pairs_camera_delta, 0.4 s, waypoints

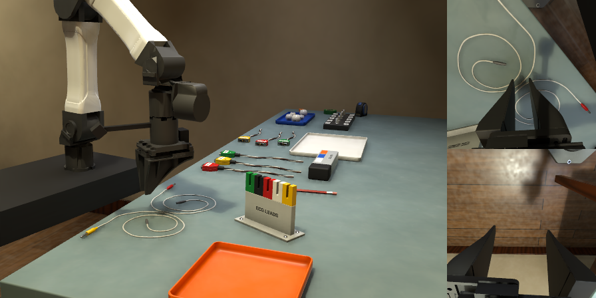R -360 181 435, 1 98 21, 42 -20 89, 75. L -158 78 964, -1 97 26, -52 -23 83, 21. Camera 1160, 2 -97 -23

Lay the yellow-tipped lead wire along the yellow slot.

L: position x=-3 y=+50 z=+9 rotation rx=-1.9 ry=+0.5 rz=+0.0
